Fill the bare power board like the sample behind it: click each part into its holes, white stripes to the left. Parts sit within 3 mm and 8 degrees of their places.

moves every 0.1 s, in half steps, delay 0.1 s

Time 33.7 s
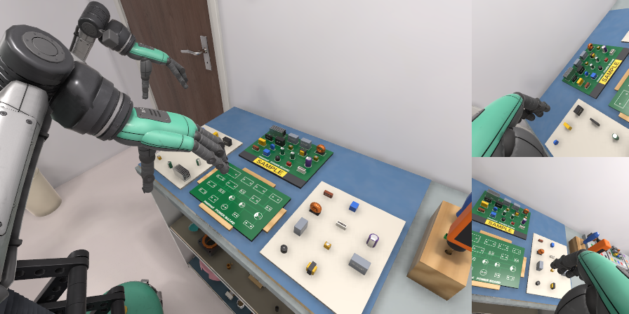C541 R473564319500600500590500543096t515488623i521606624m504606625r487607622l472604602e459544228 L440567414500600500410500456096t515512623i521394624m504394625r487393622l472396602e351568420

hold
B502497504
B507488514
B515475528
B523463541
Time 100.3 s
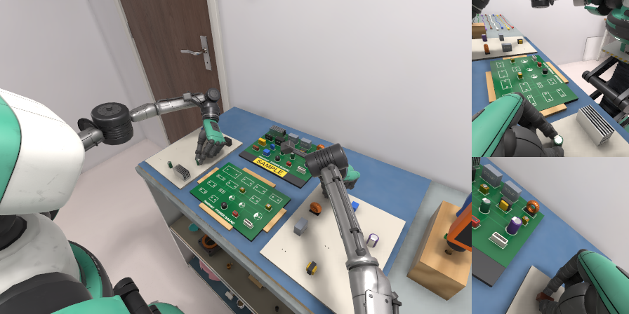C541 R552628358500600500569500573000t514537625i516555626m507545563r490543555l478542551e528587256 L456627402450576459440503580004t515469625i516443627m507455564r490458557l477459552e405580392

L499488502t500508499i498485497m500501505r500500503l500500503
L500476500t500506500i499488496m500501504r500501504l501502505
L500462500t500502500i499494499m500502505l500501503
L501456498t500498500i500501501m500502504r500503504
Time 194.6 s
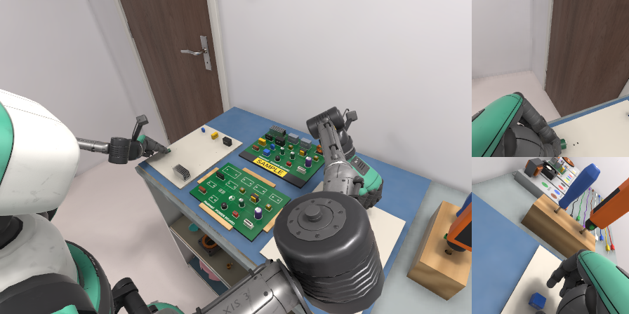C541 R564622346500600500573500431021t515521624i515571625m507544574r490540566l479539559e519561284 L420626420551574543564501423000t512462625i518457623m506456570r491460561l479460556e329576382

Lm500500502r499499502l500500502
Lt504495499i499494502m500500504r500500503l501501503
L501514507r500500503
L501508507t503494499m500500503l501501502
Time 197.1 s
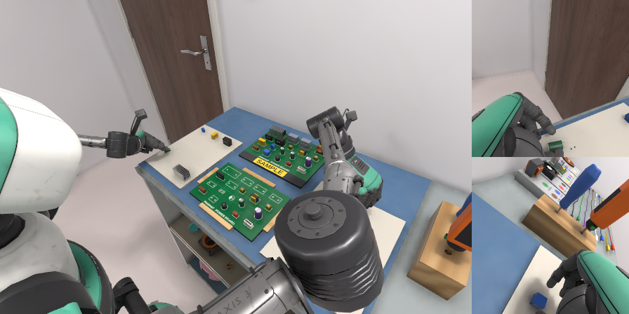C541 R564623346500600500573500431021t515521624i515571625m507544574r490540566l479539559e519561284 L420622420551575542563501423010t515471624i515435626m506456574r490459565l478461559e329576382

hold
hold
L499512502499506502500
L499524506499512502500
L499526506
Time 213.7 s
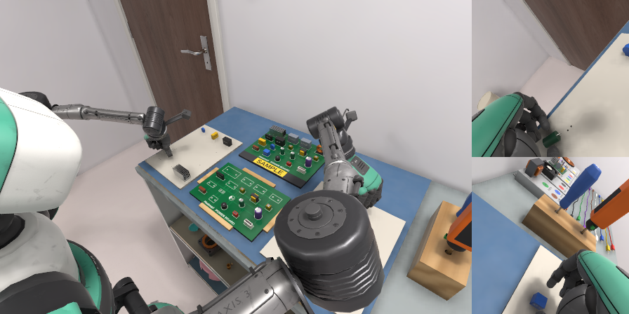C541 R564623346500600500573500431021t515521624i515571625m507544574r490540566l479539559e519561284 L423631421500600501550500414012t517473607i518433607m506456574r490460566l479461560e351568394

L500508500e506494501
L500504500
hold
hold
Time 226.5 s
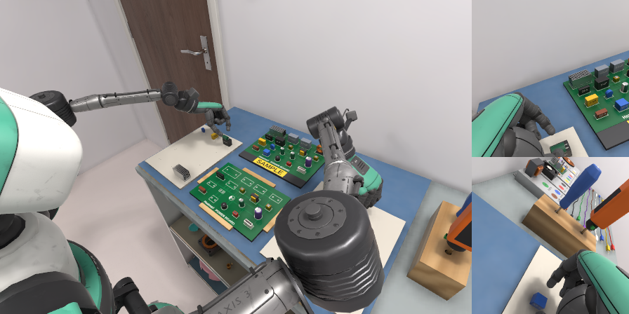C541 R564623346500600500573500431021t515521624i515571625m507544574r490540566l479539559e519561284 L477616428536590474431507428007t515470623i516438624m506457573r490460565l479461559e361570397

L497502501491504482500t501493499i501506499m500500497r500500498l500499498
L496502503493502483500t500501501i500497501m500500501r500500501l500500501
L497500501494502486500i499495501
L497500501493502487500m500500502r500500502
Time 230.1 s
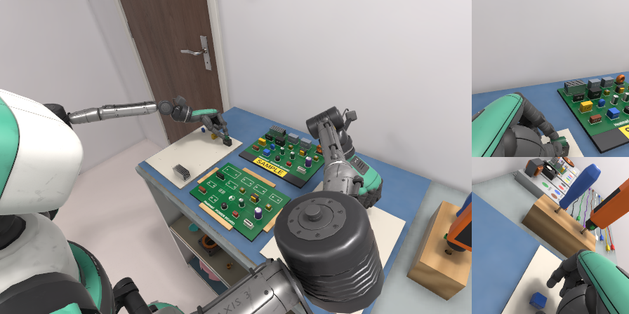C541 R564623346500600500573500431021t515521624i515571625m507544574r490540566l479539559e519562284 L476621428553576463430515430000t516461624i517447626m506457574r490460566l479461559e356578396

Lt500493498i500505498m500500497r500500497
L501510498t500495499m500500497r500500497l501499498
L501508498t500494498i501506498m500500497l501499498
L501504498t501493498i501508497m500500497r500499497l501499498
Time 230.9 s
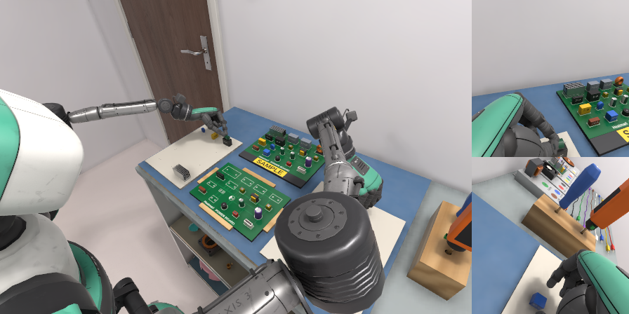C541 R564623346500600500573500431021t515521624i515571625m507544574r490540566l479539559e519562284 L476619428553576463430515430000t511456622i517451624m507455568r491459559l478460554e356577396

L499494502t506494498i501507497m500500497r499499498
L500484500t505495498i500506497m500500497r500499498l500499499
L498476499m500500497l500499499
L500472500i501505498r500499499
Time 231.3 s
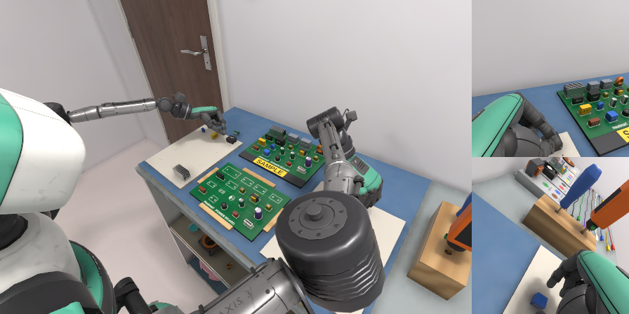C541 R564623346500600500573500431021t515521624i515571625m507544574r490540566l479539559e519561284 L476617428553576463430514430000t509454621i518455623m507455565r490458557l478459552e356577396

L500474500t507494499r500499499
L500484500
hold
Lt507502502i499497501m500499498r500499498l500499499
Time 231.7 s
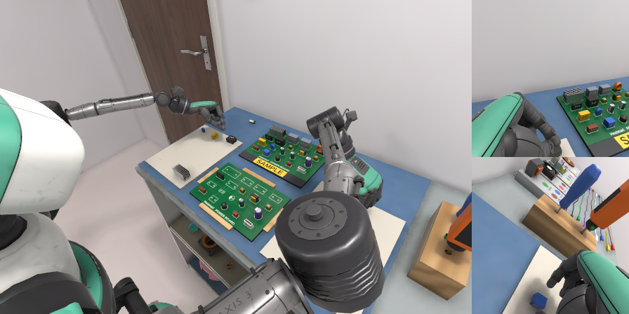C541 R564623346500600500573500431021t515521624i515571625m507544574r490540566l479539559e519561284 L476613428553576463430514430000t508453621i518455623m507455563r490457556l478458551e356576396

Lt506503501i499496501m500500501r500500501l501500500
Li500497501m500501503r500501502l501501502
Lt506502501m500501505r500502504
Lt506502501i500497502l501501503
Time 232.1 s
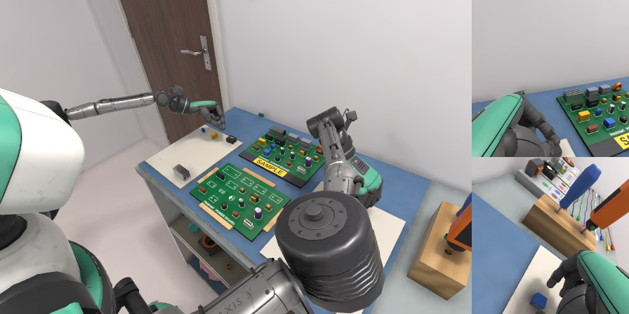C541 R564623346500600500573500431021t515521624i515571625m507544574r490540566l479539559e519561284 L476613428553576463430514430000t508455621i518454623m507456564r490458557l479459552e356576396

Li500497502m500500502r500501502
Lt505503501
Li501497501m500501501r500500501l500500501
Lt505501501i501498501
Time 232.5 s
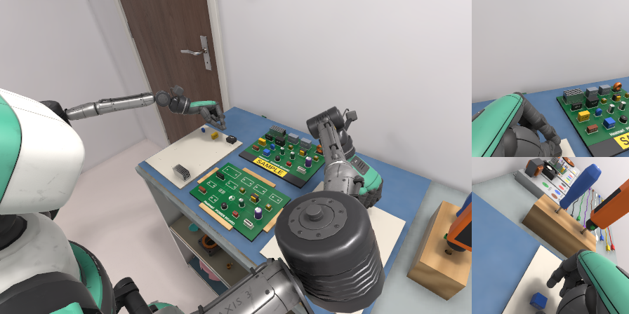C541 R564623346500600500573500431021t515521624i515571625m507544574r490540566l479539559e519561284 L476613428553576463430514430000t508456622i519453624m507456567r490459560l479460554e356576396

L498498499m500500501
R498500504 L496498500 B500500498
R495500506500498500500 L491498500500498500500t504502501i500497501m500500501r500500501 B501501496
R491500509 L485500499500496500500t504502500l500501501 B502502494
R489498513500496500500 L479500501500496500500t504501500i501498501 B503502492
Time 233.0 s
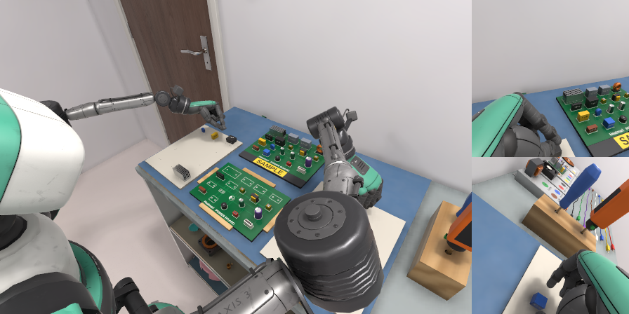C541 R564623346500600500573500431021t515521624i515571625m507544574r490540566l479539559e519562284 L476613428553576463430514430000t509455622i520454624m507456568r490459561l479460555e355576396

R487500518500496500500 L473500504500496500500 B504502489
R486500520500494500500 L470500503500496500500t503501501l501500499 B505503486
R482500522500494500500 L465500503500494500500r500500499 B505504484
R479498525500494500500 L461500503498494499500m500500499 B505504483
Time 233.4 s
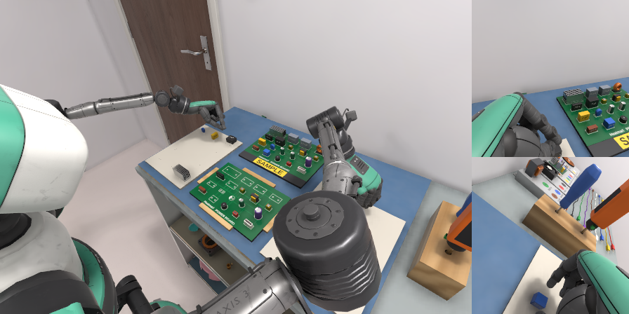C541 R565623346500600500573500431021t515521624i515571625m507544574r490540566l479539559e519562284 L476613428553576463430514430000t509455621i520453624m507456569r490459561l479460555e355576398

R475498528500492500500 L455498504498492499500i500497501 B506504481
R474498529500492500500e487496522 L452500503500492500500 B507505479
R475500532500492500500e485494521 L449500504500492500500t503502500 B507505478
R474500534500490500500 L448500505500492500500 B507505477
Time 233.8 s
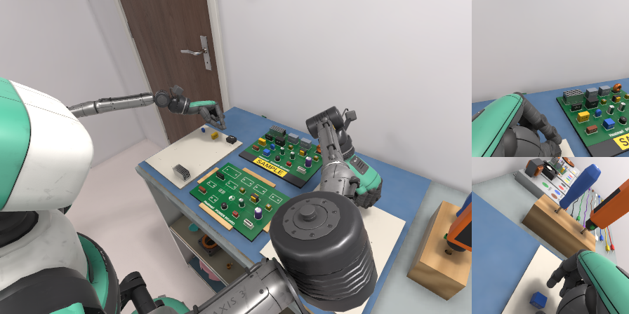C541 R564623346500600500572500431021t515521624i515571625m507544574r490540566l479539559e517561285 L476613428553576463430515430000t509455621i520453624m507456568r490459560l479460555e353575401

R472500533500490500500 L445500504500492500500 B508505476
R471498535500490500500 L445498502500490500500 B508506476
R470500537500490500500 L445500504499490502500 B508506476
R469500536500490500500 L444500505499490502500 B508505475
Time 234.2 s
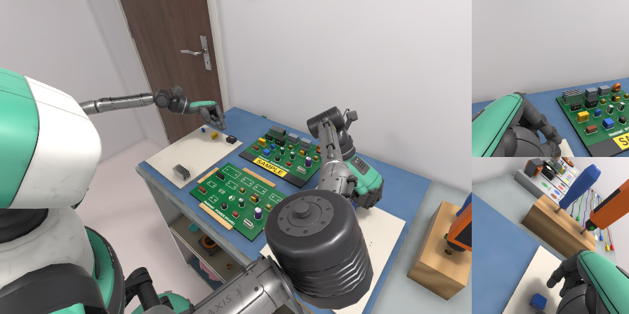C541 R564623346500600500573500431021t515521624i515571625m507544574r490540566l479539559e516562285 L476613428553576463431515430000t509456621i520453624m507456568r490459560l479460555e352576403

R470498534503490499500 L444498505500492500500 B508505475
R472500533502490501500 L447500503498492499500 B508505476
R474500534500492500500 L447500503498492499500 B507506477
R472500533500492500500e486496524 L448500505500492500500 B507505477
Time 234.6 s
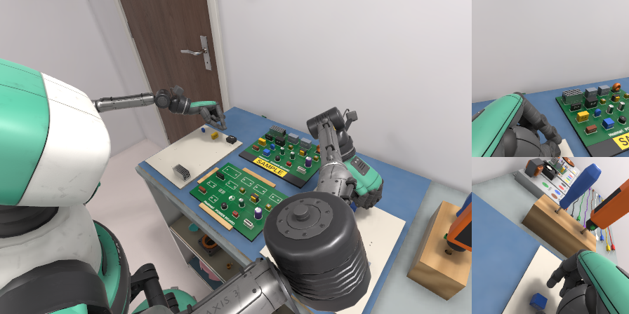C541 R565623346500600500573500431021t515521624i515571625m507544574r490540566l479539559e516563285 L477613428553576462430514430000t509456621i520453625m507456568r490459560l479460555e352576404

R473500531500492500500 L451498504500492500500e458502472 B507505478
R477498529500492500500 L454498502500492500500e462508472 B507504480
R480502526500492500500 L461500503500492500500i501497501 B506504482
R481498524500492500500 L464500504500494500500 B505504483
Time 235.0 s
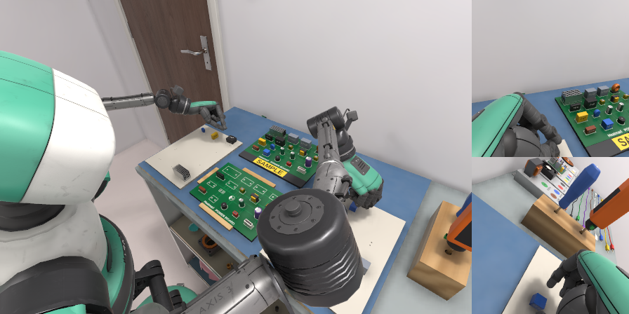C541 R565623346500600500572500431021t515521624i515571625m507544574r490540566l479539559e515562285 L477613428553576463430515430000t510456621i520453625m507456568r490459560l479460555e353577404

R481496520500494500500 L467498504500496500500 B504504485
R483498516500496500500 L470498501499496502500 B504503488
R488500514500496500500 L477498502499496502500i500498501 B503502490
R492500512 L484500501 B503502492
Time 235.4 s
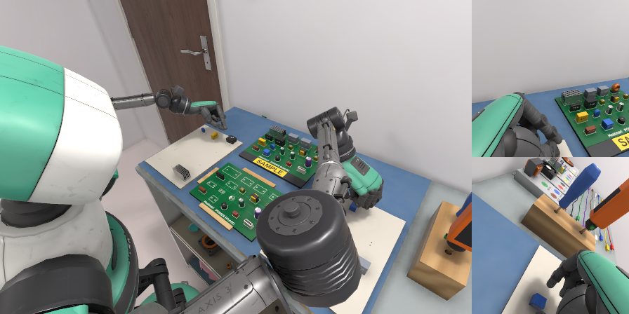C541 R564622346500600500572500431021t515521624i515571625m507544574r490540566l479539559e514562285 L477613428553576463430514430000t510457621i521453625m507456568r490459560l479460555e353577404

R495500506 L489500499500498500500 B502501494
R496498503
hold
L498498499
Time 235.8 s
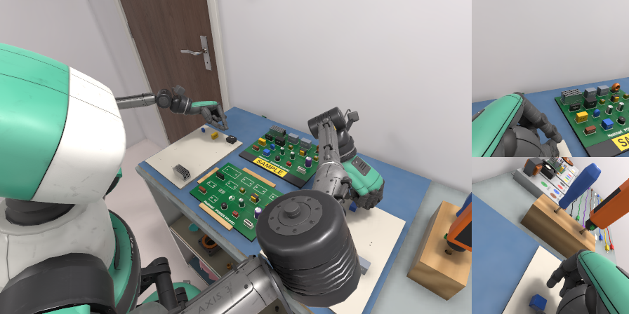C541 R565623346500600500572500430021t515521624i515571625m507544574r490540566l479539559e514563286 L477613428553576463430514430000t510457621i521451625m507456568r490459560l479460555e353577404

hold
R500500500
hold
Lt502500501
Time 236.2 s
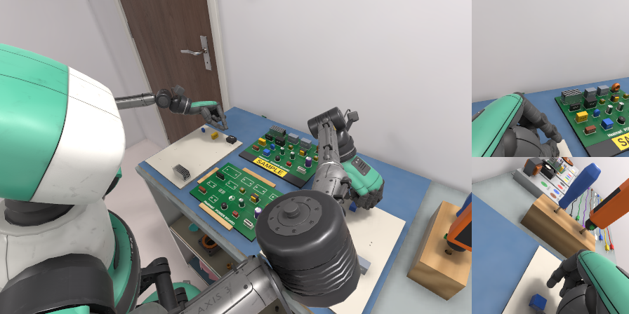C541 R565623346500600500572500430021t515521624i515571625m507544574r490540566l479539559e514563286 L477613428553576463430514430000t511457622i521450625m507456568r490459560l479460555e353577404

hold
Li499500500
hold
Lt502500500
L500498500i500501500
L501488503500506500500t502506501i500495501m500500502r500500501l500500501
L503478504499516502500t501518502i498483503m500500504r500500502l500500503
L507480508500536504500t502525502i498474502m500500506r500500504l500501504
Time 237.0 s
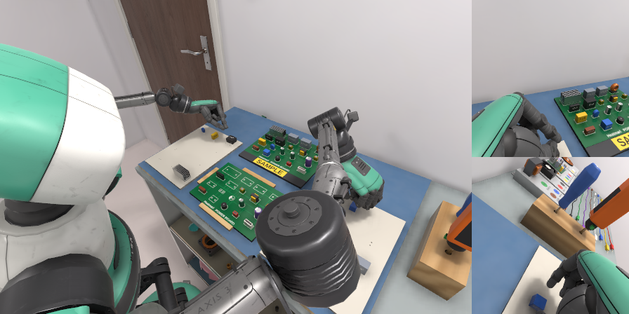C541 R565623346500600500572500430021t515521624i515571625m507544574r490540566l479539559e514563286 L477611428550577460426513434000t512462623i520448626m507457570r490459561l479460556e354577405

L512490513501556507500i497475501l500501504
L518500513502570510500t501511500i498486498l500500502
L519504512503578508500t501503500r500500502l500500501
L520508510503580508500i499499499r500501501
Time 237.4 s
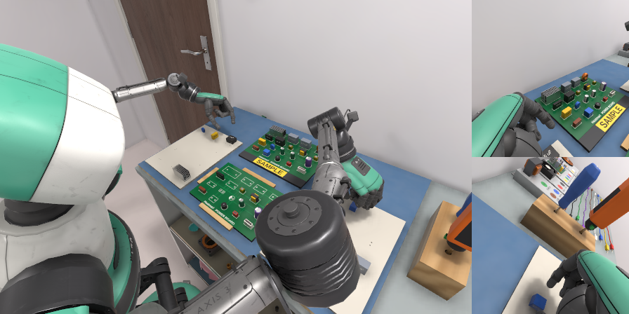C541 R565623346500600500572500430021t515521624i515571625m507544574r490540566l479539559e514563286 L479610430522579443404508474026t513482624i517425626m507456574r490459565l478461559e370576415

L519510512505582507500t501500500r500501501
L518516509507582508500i499500499
L518520509508580506500e649488519
L517526506508576506500t502499501i499501500e648492503
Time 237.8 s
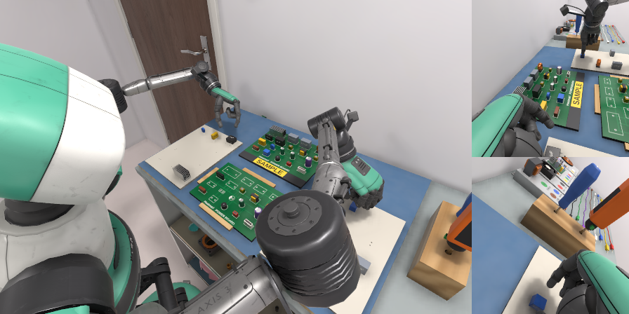C541 R565623346500600500572500430021t515521624i515571625m507544574r490540566l479539559e514563286 L481614432484581444405503531026t514482624i516425625m507456574r490460566l478461559e398573422

L515528505509570504500t501499501i499501500e641500490
L510532503507552504500e605508483
L504534502504530502500e563512487
L499522502502512501500
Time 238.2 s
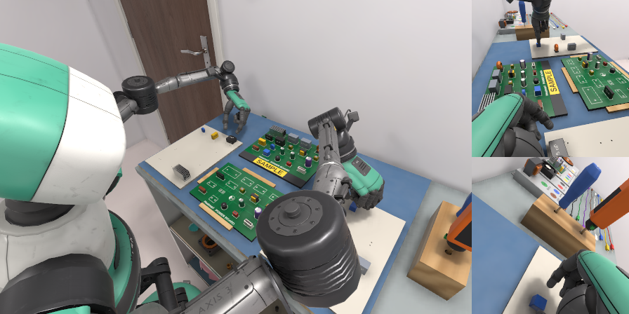C541 R565623346500600500572500430021t515521624i515571625m507544574r490540566l479539559e514562286 L483620433464582456423500564024t515481625i515426625m507456574r490460566l478461559e420574420

hold
L499500502502500501500
hold
L498500499
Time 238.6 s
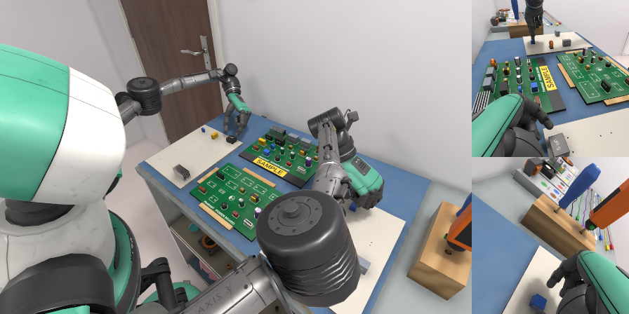C541 R565623346500600500572500430021t515521624i515571625m507544574r490540566l479539559e514563285 L483621433463582457424499565024t515481625i515426625m507456574r490460566l478461559e421575420

hold
hold
L500504496498500499500
L499512493
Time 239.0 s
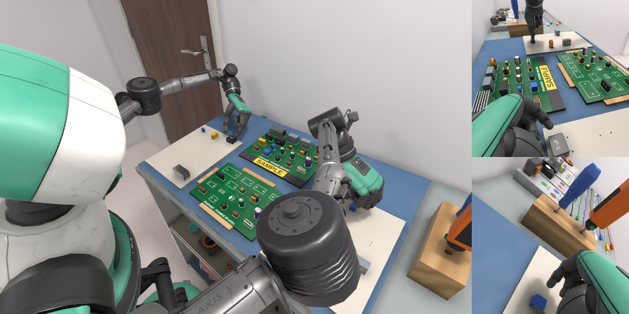C541 R565623346500600500572500430021t515521624i515571625m507544574r490540566l479539559e514563285 L483622433463582457424500565024t515481625i515426625m507456574r490460566l478461559e421575420

L498522495
L499524497
L500522500
L500516500
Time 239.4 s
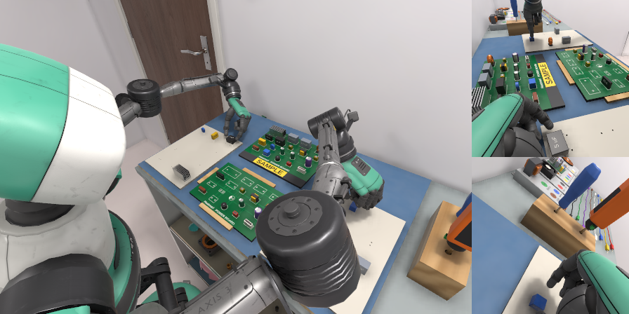C541 R565623346500600500572500430021t515521624i515571625m507544574r490540566l479539559e514563285 L483626432463582457424500565024t515481625i515426625m507456574r490460566l478461559e421577420

L500510500
L500506500
hold
hold
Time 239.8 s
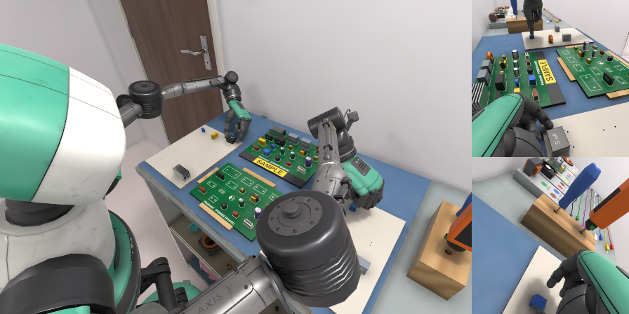C541 R565623346500600500572500430021t515521624i515571625m507544574r490540566l479539559e514563285 L483628432463582457424500565024t515481625i515426625m507456574r490460566l478461559e421577420

Lt500496500i500503500
L500498500498502499500t500494500i500505500
Li500505500
L500500500500500500500t500494500i500505500
Lt500495500i500505500
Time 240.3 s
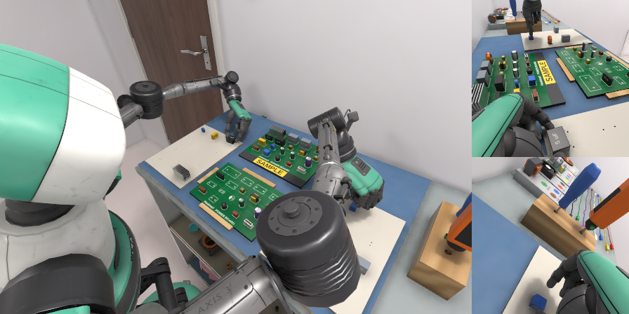C541 R565623346500600500572500430021t515521624i515571625m507544574r490540566l479539559e514563286 L483628432463582456425501566016t515475625i515431626m507456574r490460566l478461559e422578419

Lt500494500i500505500
Lt500497499i500503499
L498500499t500492498i500507498m500500499r500500499l501500499
L498494499t501487497i501512497m500500497r500500497l501500497
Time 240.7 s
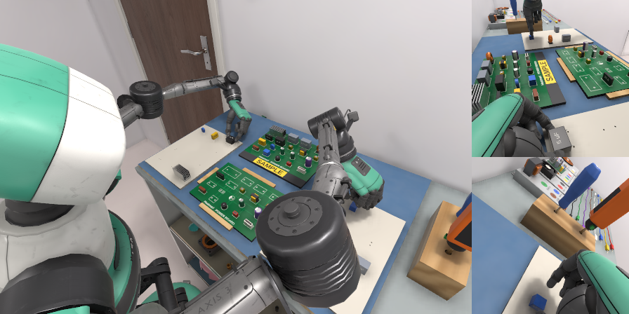C541 R565623346500600500572500430021t515521624i515571625m507544574r490540566l479539559e514563285 L483628432463582457424500566013t515473625i515433625m507456574r490460566l478461559e422577419

L498486499t501484496i502515496
L498474499m500500497r500500497
L500466500t501487496m500500497r500500497l501499497
L500466500m500500497
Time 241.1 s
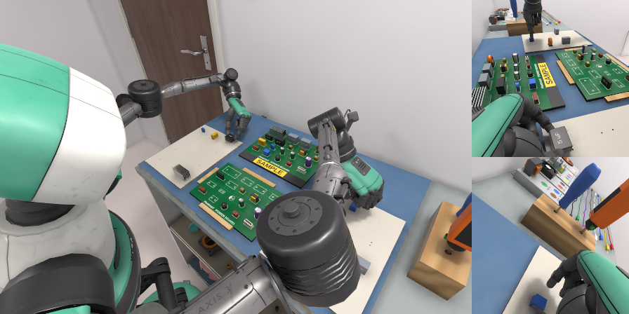C541 R565623346500600500572500430021t515521624i515571625m507544574r490540566l479539559e514563286 L483624432463582457424500566011t515471625i515434625m507456570r490460562l479461556e421576420

L500470500m500500497r500500497
L498482499m500500497r500500497l500500498
hold
Lm500500497r500499497l500500498
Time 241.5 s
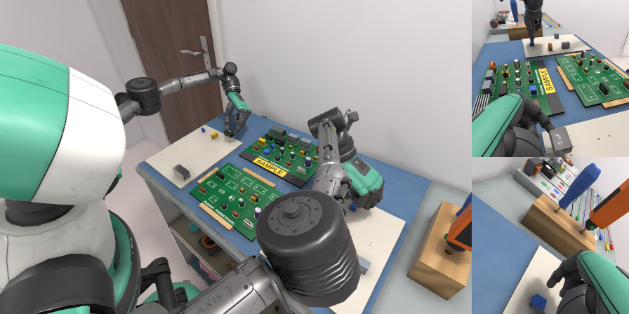C541 R565623346500600500572500430021t515521624i515571625m507544574r490540566l479539559e514563286 L483620432463582457425500566013t515473625i515434625m507456567r491460559l479460553e420575420

hold
L501498498501500498500t502484496m500500497l500499499
L498490495505500494500
L493484492514500485500m500499498r499499499
L487482487530500471500e403474514
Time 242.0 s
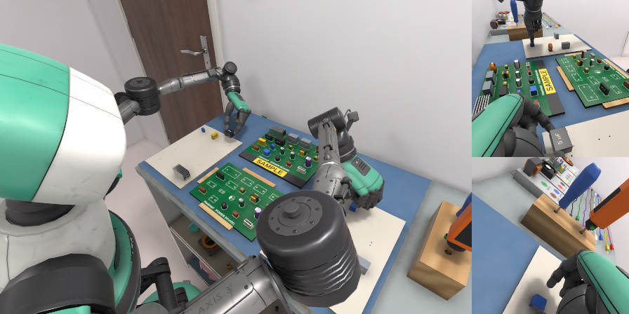C541 R565623346500600500572500430021t515521624i515571625m507544574r490540566l479539559e514563286 L483619432465584459425501566014t515474625i515433626m507456563r491459557l479460552e415573421

L484486483547500456500r499499499l500499499
L483490480554500446500
L483494480556500446500
L485498481557502444500
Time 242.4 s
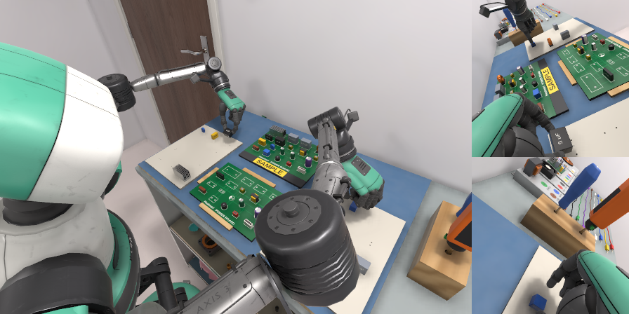C541 R565623346500600500572500430021t515521624i515571625m507544574r490540566l479539559e514562286 L481617430495599490425502566015t515474625i515433626m507455563r490458556l478459551e388572421

L487500480557502444500
L486504479556502443500
L486504479556502443500e392532448
Re503504499 L486506479555500445500e403534440
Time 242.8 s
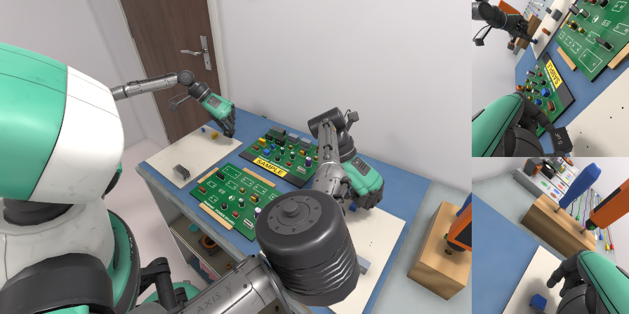C541 R565623346500600500572500430021t515521624i515571625m507544574r490540566l479539559e514563286 L480617428533589531427504568015t515474625i515433626m507455563r490458556l478459551e364577412

L487506480551500447500
L487502480539502457500
L487506482525502472500
L494502490512500486500
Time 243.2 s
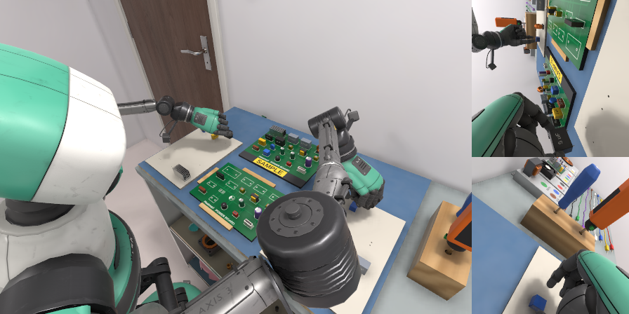C541 R565623345500600500572500430021t515521624i515571625m507544574r490540566l479539559e514563285 L478617426558559555429505570015t515474625i515433626m507455563r490458556l478459551e351581402

hold
hold
hold
L500506500501498503500
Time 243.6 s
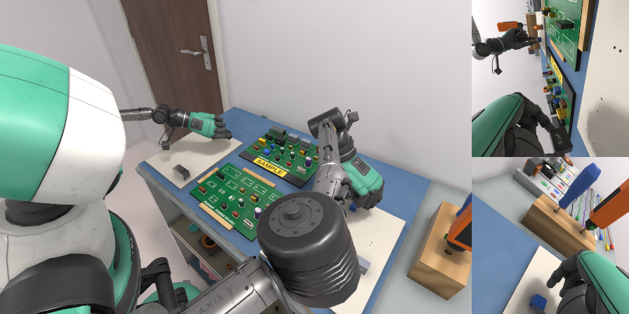C541 R565623346500600500572500430021t515521624i515571625m507544574r490540566l479539559e514563285 L477617425561555557429506570015t515474625i515433626m507455563r490458556l478459551e350581401

L498514499503496504500
L498520499503496504500
L498520499504496502500
L499518502504496502500
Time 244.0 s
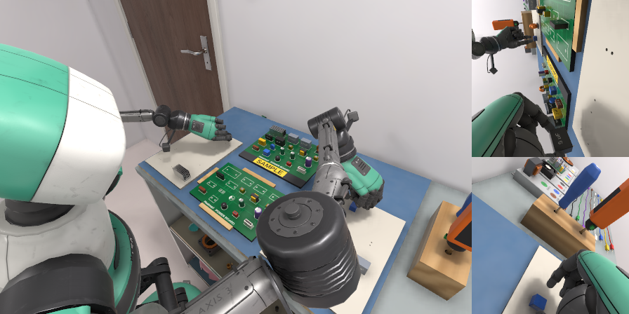C541 R565623346500600500572500430021t515521624i515571625m507544574r490540566l479539559e514563285 L477620425558555560427503568015t515474625i515433626m507455563r490458556l478459551e351580402

L497516501504496502500
L497510501
L498504499
hold
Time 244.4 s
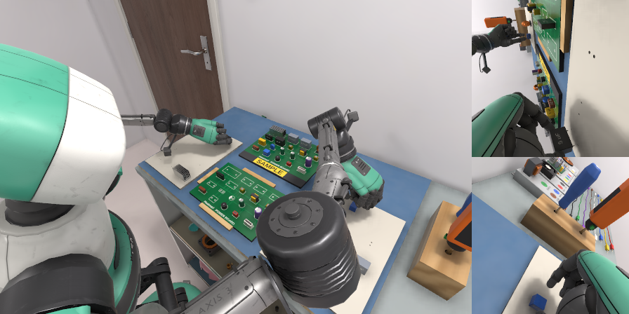C541 R565623346500600500572500430021t515521624i515571625m507544574r490540566l479539559e514563285 L477623426556555562426501567015t515474625i515433626m507455563r490458556l478459551e351581402

hold
L500500500499498502500
L500502500498498504500
L501504498
L500506500
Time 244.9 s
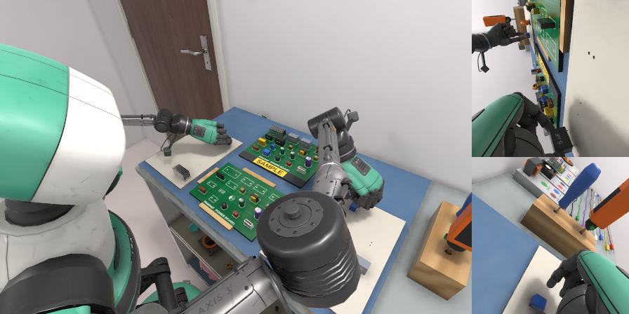C541 R565623346500600500572500430021t515521624i515571625m507544574r490540566l479539559e514563285 L477623426555556562425500566015t515474625i515433626m507455563r490458556l478459551e351581402

L500506500
hold
hold
L498500499
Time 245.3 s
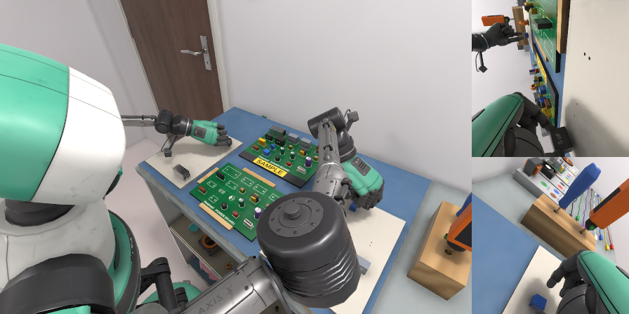C541 R565623346500600500572500430021t515521624i515571625m507544574r490540566l479539559e514563285 L477624426555556562425500566013t515473625i515433625m507455563r490458556l479458551e351581403

hold
hold
Lt501490498i501509498r500499500
L499498502t500498500i500502500
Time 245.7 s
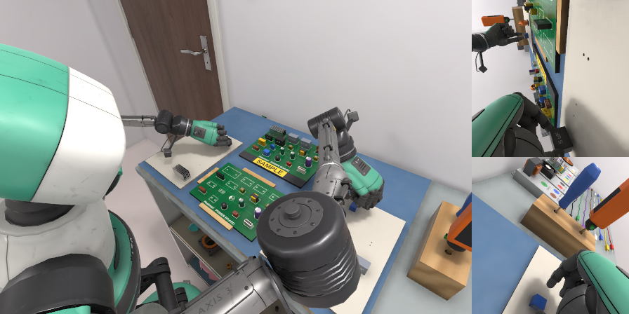C541 R565623346500600500572500430021t515521624i515571625m507544574r490540566l479539559e514563285 L477624426555556562425500566010t516471624i516435625m507455563r489458556l479458551e351581402

Lt500502500i500498500r500501500
Lt500503500i500498500r500501500
Lt500503500i500497500
L500498500t500504500i500497500m500500501
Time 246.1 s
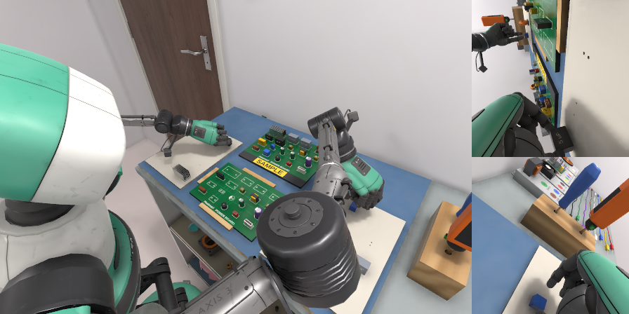C541 R565623346500600500572500430021t515521624i515571625m507544574r490540566l479539559e514563285 L477624426555556562425500566015t515474625i515432625m507455563r490458556l478458551e351581402

L500490500t500507500i500494500m500501504r500501504l500501503
L500480500t500507500i500493500m500501506r500501505l501502505
L501466498500498500500m499500506r500500507l501503506
L504458500497494501500m499500506r500501506l500501505
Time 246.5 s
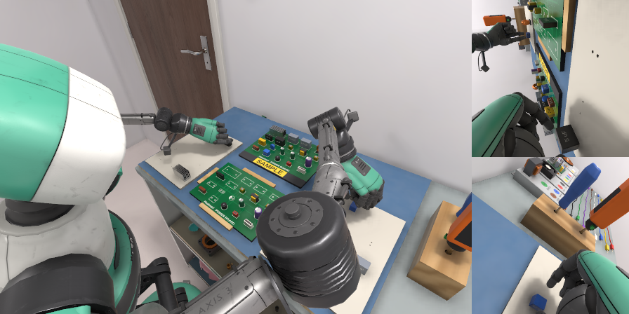C541 R565623346500600500572500430021t515521624i515571625m507544574r490540566l479539559e514563285 L477621426555556562425500566025t515481625i515425626m507456568r490459561l479461555e351580402

Re500500500 L513454506489478508500m500500505e519512516
L521456513482458513500m500501504r500500502l500500503
L527464522475442514500r500500502
L529474528470432514500
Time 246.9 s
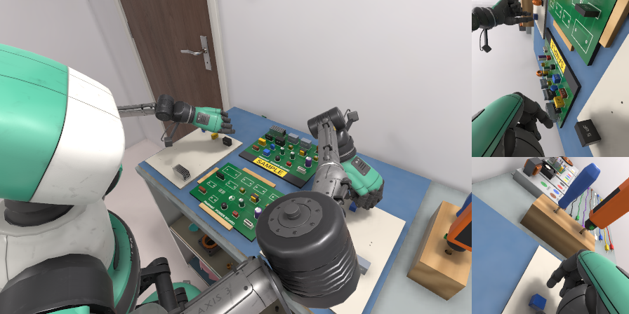C541 R565623346500600500572500430021t515521624i515571625m507544574r490540566l479539559e514563285 L479613429533567567410501544026t515482625i515424626m506457573r490460565l479461559e359581408

L529484530468428511500m500500501
L531490531466428505500
L530496533464428500500
L528500534463428497500
